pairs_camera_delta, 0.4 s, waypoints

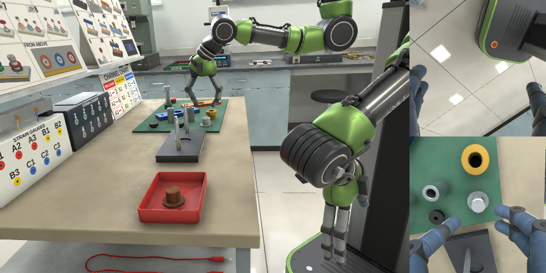R 0 -116 929, 6 93 35, 97 3 -24, 44, tips 0 -31 145, 12 30 147, -12 30 147. L 284 176 544, 34 84 43, 66 -54 52, 126, tips 0 75 145, 12 -74 147, -12 -74 147. Base. Camera 1114, -5 -93 -36

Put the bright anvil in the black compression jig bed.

R: position x=+2 y=+50 z=+19 rotation rx=+0.3 ry=+0.0 rz=+0.3 grip=-1 thumb thumb_x=+0 thumb_y=+0 thumb_z=+0 index index_x=+0 index_y=+0 index_z=+0 middle middle_x=+0 middle_y=+0 middle_z=+0 | L: position x=+0 y=+0 z=+0 rotation rx=+0.1 ry=+0.0 rz=+0.0 | base forward=+0 left=+0 turn_left=+0.0
